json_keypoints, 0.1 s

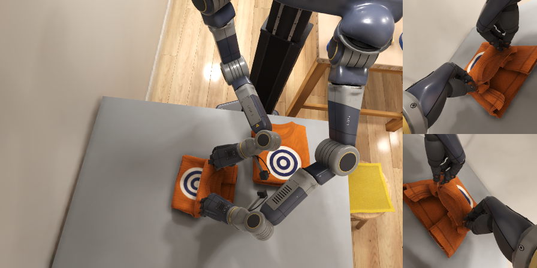R 413 10 826, 8 -23 -97, 67 -71 22, 0, tips 13 40 124, 22 51 126, 1 53 126, -13 47 122, -28 49 109. L 552 57 830, 8 -23 -97, 10 97 -22, 0, tips 16 -44 125, 22 -59 127, 3 -57 127, -12 -48 122, -28 -50 109. Base. Camera 710 122 1890, -33 -20 -92, -49 87 -1
{"right": {"points": [403.8, 37.4, 942.6, 406.4, 17.1, 823.9, 419.9, 3.0, 828.3], "thumb": [13.3, 40.1, 124.3], "index": [21.7, 50.8, 125.8], "middle": [0.7, 53.3, 125.8], "ring": [-12.6, 46.9, 121.9], "little": [-27.5, 48.7, 109.3]}, "left": {"points": [542.3, 84.5, 946.1, 552.8, 67.1, 827.4, 550.9, 47.7, 831.7], "thumb": [15.6, -43.6, 125.3], "index": [21.7, -58.6, 126.5], "middle": [2.6, -56.7, 126.6], "ring": [-12.2, -48.4, 122.0], "little": [-28.0, -50.2, 109.2]}, "base": [0.0, 0.0, 0.000]}

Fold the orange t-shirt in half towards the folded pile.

{"right": {"points": [403.4, 40.6, 941.4, 406.0, 20.6, 822.7, 419.4, 6.4, 827.0], "thumb": [21.9, 84.6, 96.6], "index": [17.7, 23.0, 110.6], "middle": [4.7, 39.6, 118.7], "ring": [-12.5, 47.6, 121.9]}, "left": {"points": [541.3, 88.5, 945.0, 551.8, 71.2, 826.3, 549.8, 51.7, 830.6], "thumb": [21.5, -91.0, 96.6], "index": [19.0, -30.4, 113.0], "middle": [4.9, -39.9, 118.0], "ring": [-12.2, -48.3, 122.0], "little": [-27.9, -50.1, 109.3]}}
